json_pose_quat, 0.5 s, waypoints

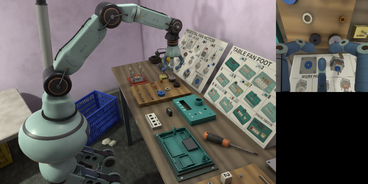R 571 80 121, -2 1 -100, 50 87 -1, 32, tips 0 -24 132, 20 12 132, -21 12 132. Base. Camera 111 -935 633, 20 84 -50, 95 -28 -9
{"arm": {"position": [0.571, 0.080, 0.121], "rotation": [0.010, -0.259, -0.966, 0.000], "gripper": 0.032, "thumb": [0.000, -0.024, 0.132], "index": [0.020, 0.012, 0.132], "middle": [-0.021, 0.012, 0.132]}, "base": [0.000, 0.000, 0.000]}

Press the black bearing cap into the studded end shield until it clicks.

{"arm": {"position": [0.587, 0.059, 0.083], "rotation": [0.001, -0.258, -0.966, 0.000], "index": [0.021, 0.012, 0.132]}}
